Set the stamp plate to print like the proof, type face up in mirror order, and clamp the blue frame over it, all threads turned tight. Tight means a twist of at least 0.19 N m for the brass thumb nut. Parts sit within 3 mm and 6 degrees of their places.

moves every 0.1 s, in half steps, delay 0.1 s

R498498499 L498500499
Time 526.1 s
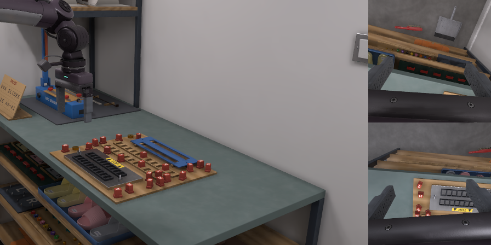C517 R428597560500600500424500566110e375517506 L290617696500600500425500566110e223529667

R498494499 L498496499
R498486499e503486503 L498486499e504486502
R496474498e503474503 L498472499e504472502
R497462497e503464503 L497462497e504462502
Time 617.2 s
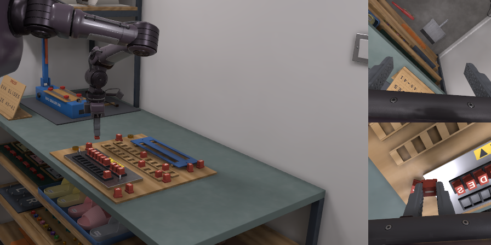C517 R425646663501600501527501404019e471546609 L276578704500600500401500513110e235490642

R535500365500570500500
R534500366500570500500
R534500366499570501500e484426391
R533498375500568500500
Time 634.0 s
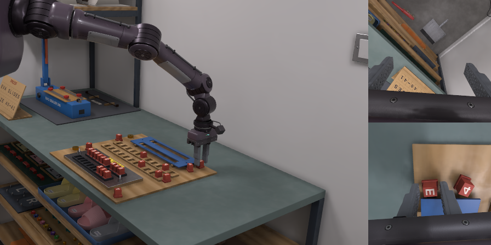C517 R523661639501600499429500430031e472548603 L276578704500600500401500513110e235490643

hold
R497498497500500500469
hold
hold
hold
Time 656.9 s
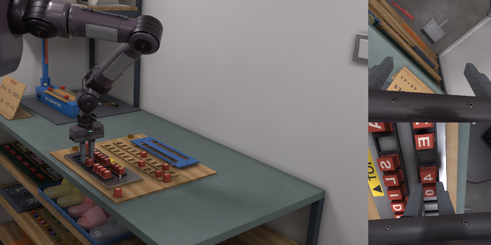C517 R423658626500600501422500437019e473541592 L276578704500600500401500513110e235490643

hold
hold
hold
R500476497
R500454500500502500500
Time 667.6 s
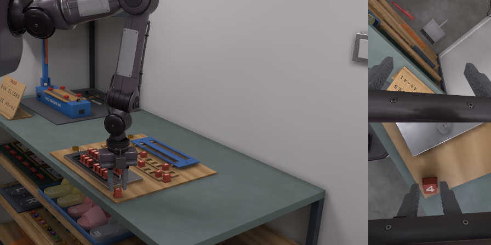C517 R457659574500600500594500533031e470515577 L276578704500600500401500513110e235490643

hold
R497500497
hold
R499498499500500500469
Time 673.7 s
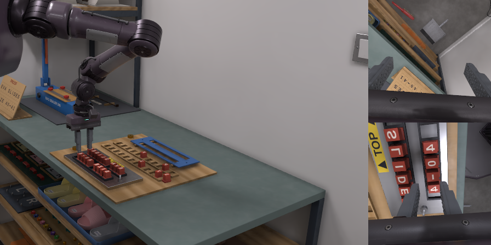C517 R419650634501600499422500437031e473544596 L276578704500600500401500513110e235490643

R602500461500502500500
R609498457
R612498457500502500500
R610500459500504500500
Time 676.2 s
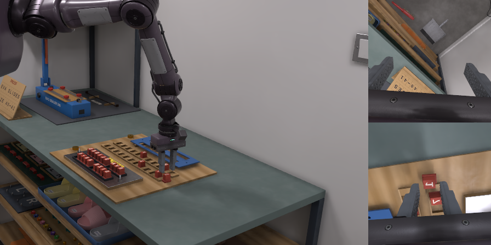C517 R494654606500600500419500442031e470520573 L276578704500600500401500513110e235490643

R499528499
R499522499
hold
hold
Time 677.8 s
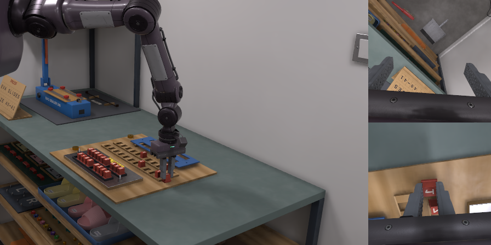C517 R494660606500600499419499441019e471525577 L276578704500600500401500513110e235490643

R483438505
R465446512
R438462523
R411478536500498500500
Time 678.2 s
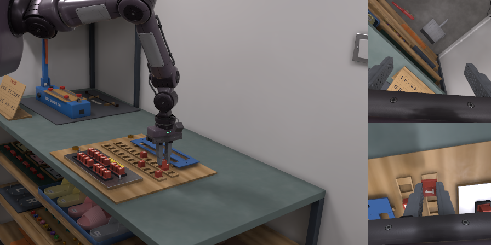C517 R490649607500600499419500441019e468517571 L276578704500600500401500513110e235490643

R394490543e501508499
R384498544500498500500e507522505
R380500545
R380498545500498500500
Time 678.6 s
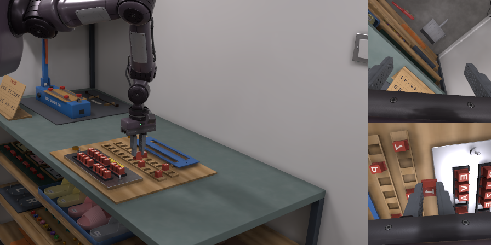C517 R465646618500600499420500440019e468517570 L276578704500600500401500513110e235490643

R381498546500496500500
R381500546
R381500546500498500500
R384498547
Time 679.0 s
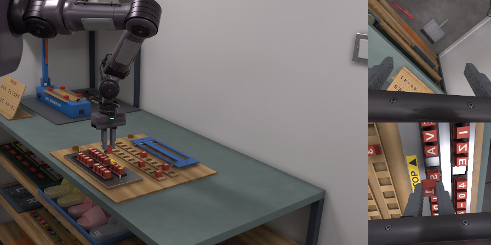C517 R438646629501600499421500439019e472527580 L276578704500600500401500513110e235490643

R390498544500498500500
R403500538500498500500
R429508525
R458516513
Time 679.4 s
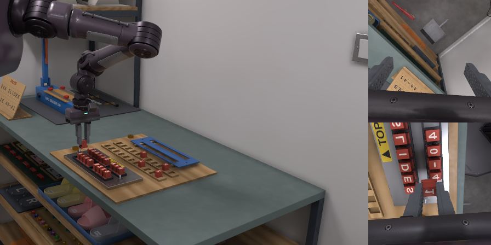C517 R416646638501600500422500437019e473545599 L276578704500600500401500513110e235490643

R481524503
R496530498501498501500
R501528499
R501522499e495504510
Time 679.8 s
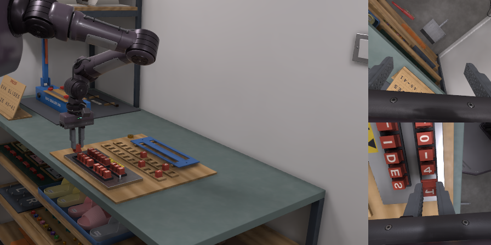C517 R412652640500600500422500437019e471552604 L276578704500600500401500513110e235490643

R500514497
hold
hold
hold
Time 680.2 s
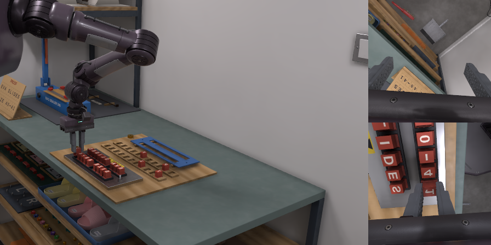C517 R412654640500600500423500437019e470552605 L276578704500600500401500513110e235490643

hold
hold
hold
R500500497
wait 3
R501502499500502497500
R501506499
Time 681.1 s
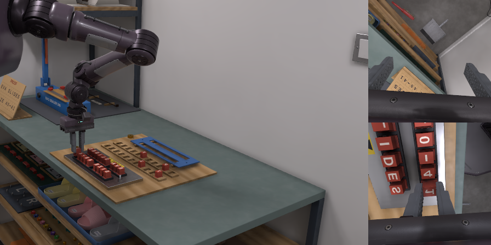C517 R412654639500600500422500437019e470552605 L276578704500600500401500513110e235490643

R499508499
R499508499
R500508497
R500512500500500500500
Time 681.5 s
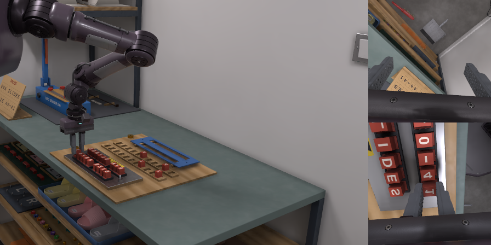C517 R412656639501600500422501437019e470553606 L276578704500600500401500513110e235490643

R500508500
hold
R499500499
hold
R499500499500500500512
hold
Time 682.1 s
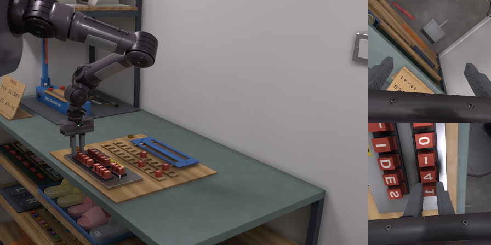C517 R412657639502600499422501437019e470554606 L276578704500600500401500513110e235490643

hold
hold
hold
hold
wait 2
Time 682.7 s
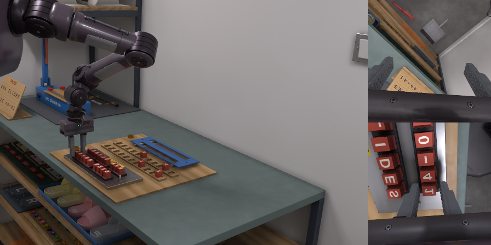C517 R412658640501600499422501437031e470554606 L276578704500600500401500513110e235490643

R500476497
R504454499500500500540
R515456505500500500540
R533472511500500500540
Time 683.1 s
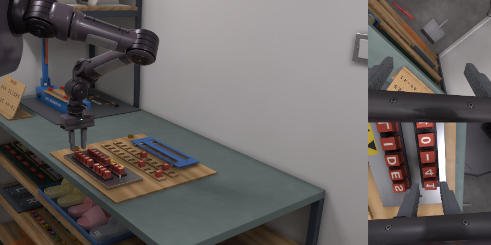C517 R413651640501600499422501437031e470552605 L276578704500600500401500513110e235490643

R567486524500500500540
R597496537500500500540
R616500544501500501540
R627498548501500501534
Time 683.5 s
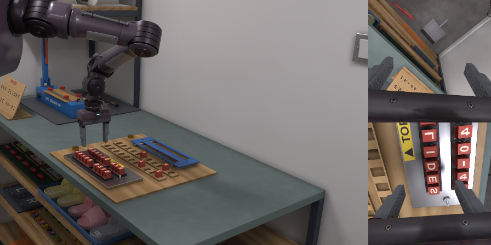C517 R430649646501600499422500437083e473545599 L276578704500600500401500513110e235490643

R630498548
R629498549
R629498549
R627498548
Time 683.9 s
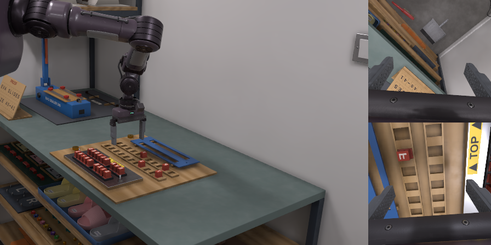C517 R459649657500600499422500437110e473541596 L276578704500600500401500513110e235490643

R618500543
R605500538
R576510526
R544522517501500499500e492516534
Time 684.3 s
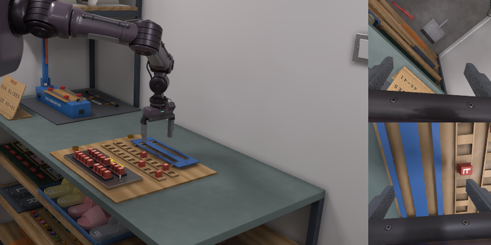C517 R484649667500600499422500437110e473544602 L276578704500600500401500513110e235490643

R518526505e494512527
R503520500
R497512497
hold
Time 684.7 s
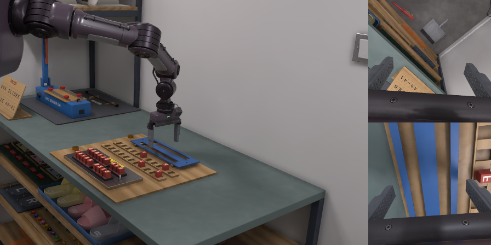C517 R488655668500600500422500437110e471547607 L276578704500600500401500513110e235490643

hold
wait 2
R500512497
R500526497500498500500
R499528499
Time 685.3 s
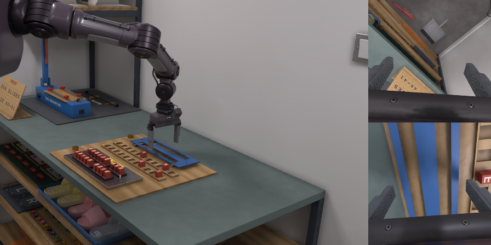C517 R488656668500600500422500437110e471548607 L276578704500600500401500513110e235490643

R497522500
R497518497
R497512497
R497506497
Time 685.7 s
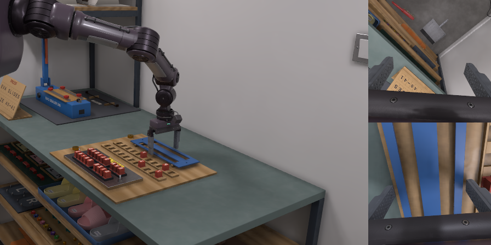C517 R488662668500600500423500437110e470551609 L276578704500600500401500513110e235490643

hold
hold
R499496499
hold
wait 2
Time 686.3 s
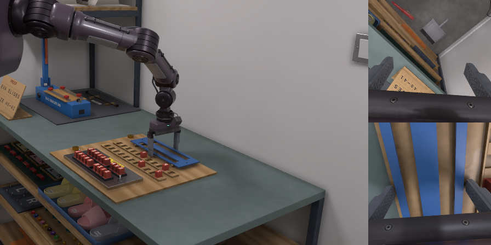C517 R488663668500600500423500437110e470551610 L276578704500600500401500513110e235490643

R497496500
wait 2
R497498497
hold
R497498497500500500460
R499498499500500500460
R499498499500500500460
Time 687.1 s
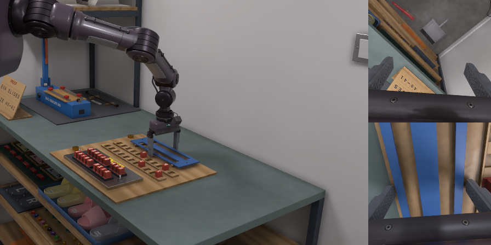C517 R488663668500600500423500437110e470551610 L276578704500600500401500513110e235490643

hold
R497498497500500500460
R497498497500500500490
R497498497500500500490
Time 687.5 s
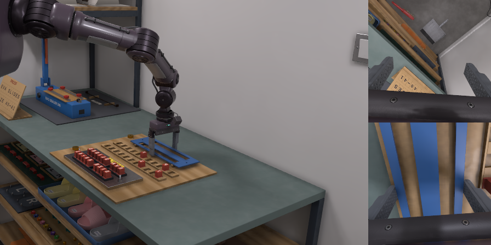C517 R488663668500600500423500437099e470551610 L276578704500600500401500513110e235490643

R499498499500500500490
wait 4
R497478497
R497458497
R499446499
R496444496
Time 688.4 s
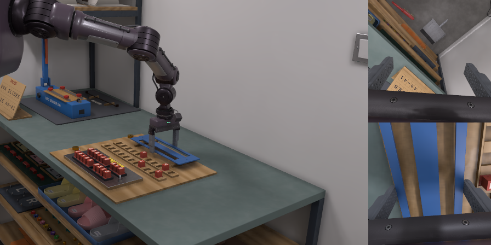C517 R488659668500600500423500436099e471549608 L276578704500600500401500513110e235490643

R485458489
R473478478
R450490459
R429494440
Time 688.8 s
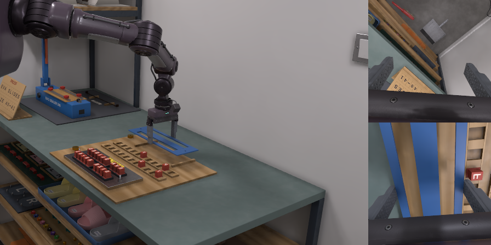C517 R486650666500600500423500437099e472544603 L276578704500600500401500513110e235490643

R414496429
R407498422500500500500
R403498420
R401498422
